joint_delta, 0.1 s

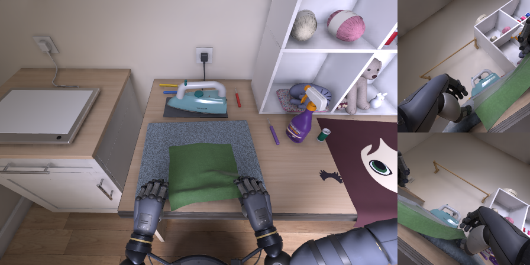R joints 39 48 -118 116 -80 -89 120, 379 -126 794, 83 23 -50, 48 13 87, 22, tips 15 28 124, 21 65 125, 4 65 125, -13 66 121, -28 68 109. L joints -29 28 -37 116 -117 -39 121, 370 108 795, 85 -16 -50, -49 9 -87, 22, tips 15 -28 124, 21 -65 125, 4 -65 125, -13 -66 122, -27 -68 110. Torso joints 660. Base. Head 0 50. Camera 127 0 1367, 64 0 -77, 0 -100 0

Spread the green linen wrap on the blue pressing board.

R508527493505491506520501t500499500i500501500m500501500r500500500l500501500 L491526513510506494516502t500501500i500499500m500499500r500499500l500499500 B500500500 E500499
